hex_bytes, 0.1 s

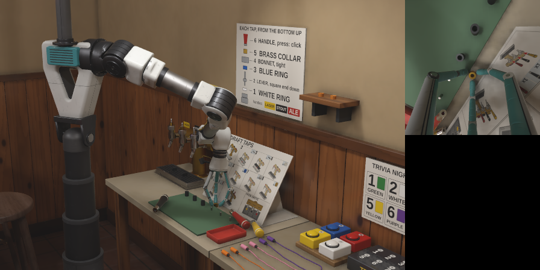R 54 864 2172, -7 100 -5, 84 9 53, 26, tips 0 -20 200, 16 9 200, -17 10 199. Base. Camera 882, 0 25 97, 100 0 0

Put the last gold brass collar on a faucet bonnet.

800800800800800800E7080080C8027F07F4808800800800800800800
